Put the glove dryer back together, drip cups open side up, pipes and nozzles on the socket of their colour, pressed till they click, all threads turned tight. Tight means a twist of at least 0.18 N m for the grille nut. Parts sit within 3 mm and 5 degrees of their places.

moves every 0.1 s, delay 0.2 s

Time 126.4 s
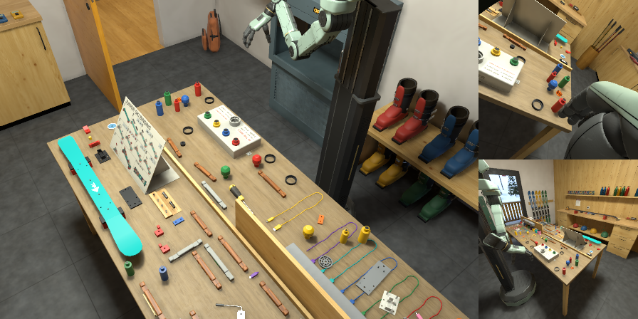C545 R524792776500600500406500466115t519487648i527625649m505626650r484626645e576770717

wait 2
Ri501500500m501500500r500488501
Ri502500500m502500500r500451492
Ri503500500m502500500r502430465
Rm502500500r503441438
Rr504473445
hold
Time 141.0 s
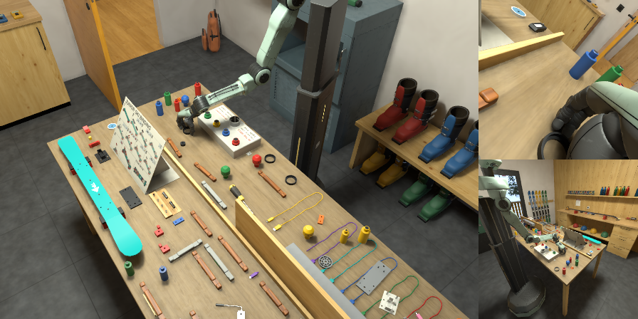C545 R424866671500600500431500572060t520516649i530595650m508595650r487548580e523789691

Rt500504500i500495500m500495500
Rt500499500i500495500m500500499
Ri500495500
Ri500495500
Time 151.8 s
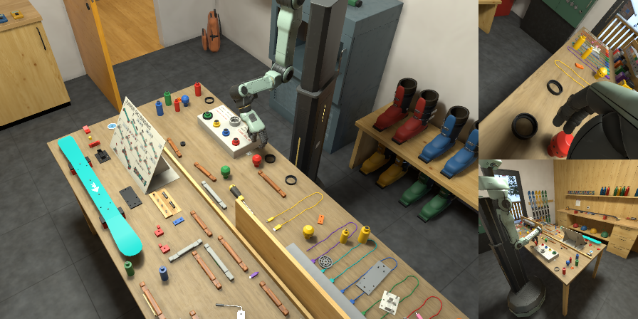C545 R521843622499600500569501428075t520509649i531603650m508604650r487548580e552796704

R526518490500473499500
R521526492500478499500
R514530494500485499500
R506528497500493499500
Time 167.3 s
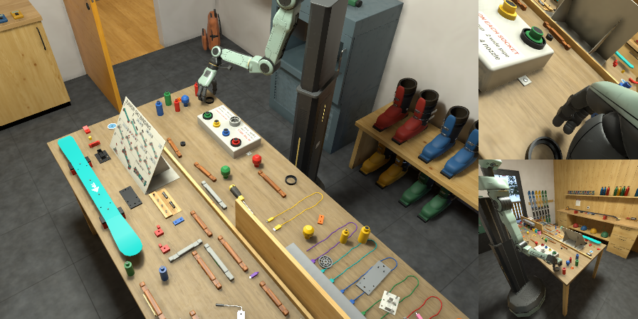C545 R451862742500600500436500423076t519508649i531603650m508603650r487548580e538794721

R500509500
R500505500
hold
hold
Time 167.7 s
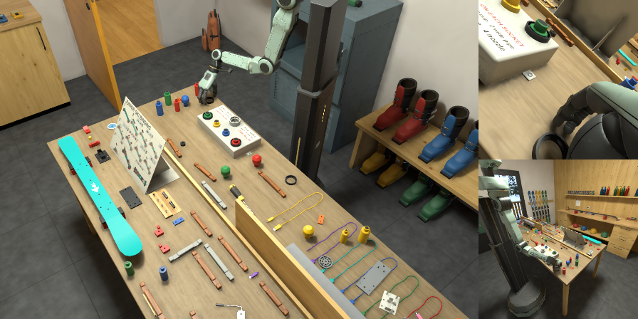C545 R451867742500600500436500423076t519508649i531603650m508603650r487548580e537794722

Rm500498500
Rt500504500i500496500m500495500
hold
Rm500495500
Rt500503500i500496500m500495500
Rt500503500i500496500m500495500
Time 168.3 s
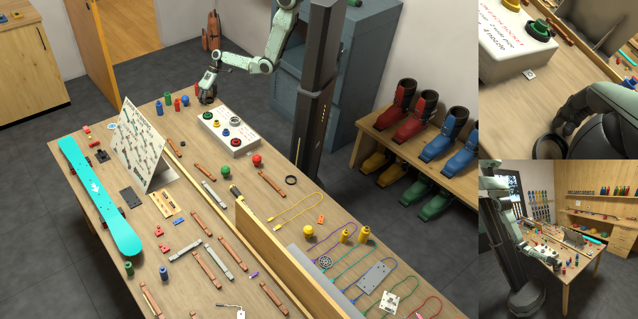C545 R451866742500600500436500423068t520511649i531600650m508598650r487548580e537794722

Rt500503500i500495500m500495500
Rt500504500i500495500m500495500
Rt500504500i500494500m500495500
Rt500504500i500494500m500495500
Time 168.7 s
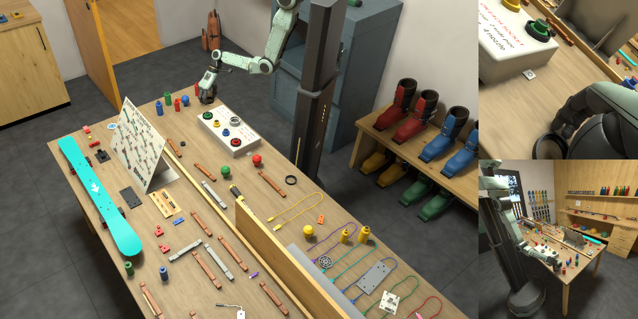C545 R451866742500600500436500423060t520514649i531595650m508593650r487548580e537794722

Rt500504500i500494500m500495500
Rt500499500i500494500m500501500
Rt500503500i500498500m500499500
Rt500508499i499498499m500498499r500500498
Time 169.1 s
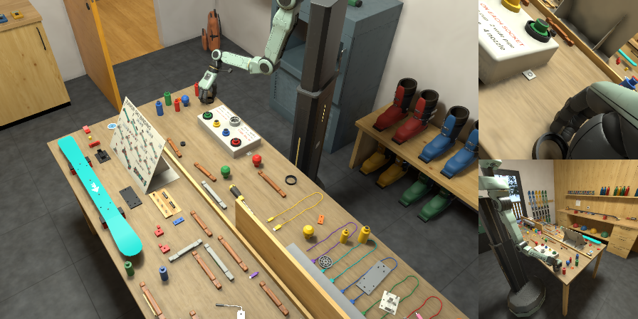C545 R451866742500600500436500423053t520516649i531589650m508588650r487548580e537794722

Rt500511499i499497499m500496499r500500496
Rt501509499
Rt501509499i500494499m500495499r500500496
Rr500500497
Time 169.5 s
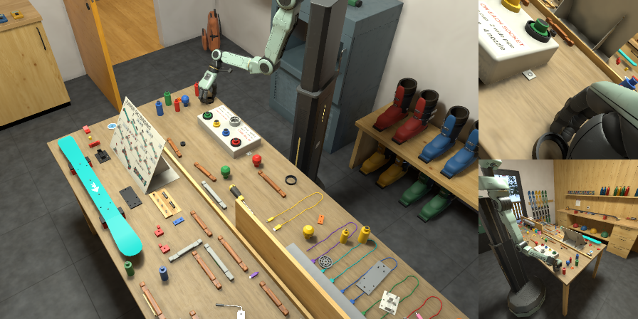C545 R451866742500600500436500423052t519518649i531589650m508589650r487548576e537794722

Rr500500497
R500498500r500501497
R500490500
R500480498r500501497
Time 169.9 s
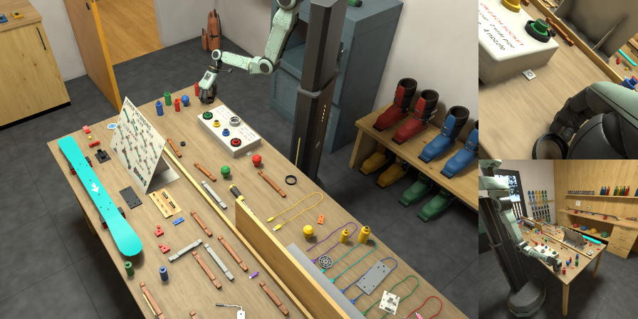C545 R451866742500600500436500423051t520517649i531588650m508588650r487549573e537794721

R500469492
R501463483r500501497
R501465472
R501470462
